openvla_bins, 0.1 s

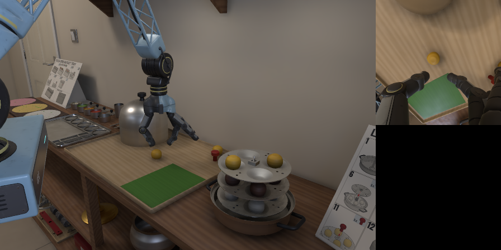R -100 56 1084, 1 94 33, 98 -7 17, 41, tips 0 -33 176, 30 124 157, 0 31 178, -30 124 157. Camera 1328, -1 -94 -34

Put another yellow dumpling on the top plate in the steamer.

124 131 135 128 128 128 90 128 128 128 128 128 128 128 128 128 128 128 128
